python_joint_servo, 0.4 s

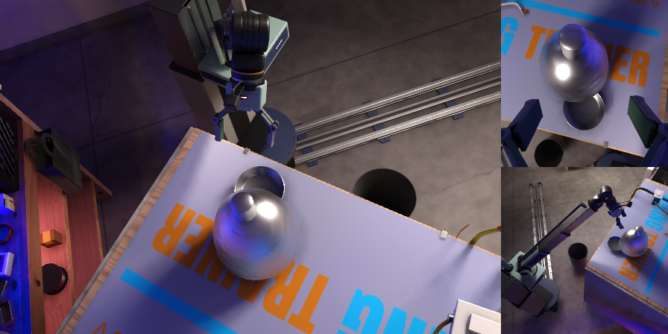R joints 44 135 235 235 -19 -101 -162, 554 -590 1619, 15 -60 -79, -95 -30 5, 96. Torso joints 646. Base. Camera 921 -912 2446, -35 30 -89, 85 51 -16
arm.servo_j([0.768, 2.363, 0.235, 0.235, -0.339, -1.763, -2.836])
arm.gripper.move(0.096)
torso.move(0.646)
base.move(0.000, 0.000, 0.000)

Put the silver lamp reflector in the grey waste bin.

arm.servo_j([0.768, 2.347, 0.248, 0.248, -0.333, -1.745, -2.836])
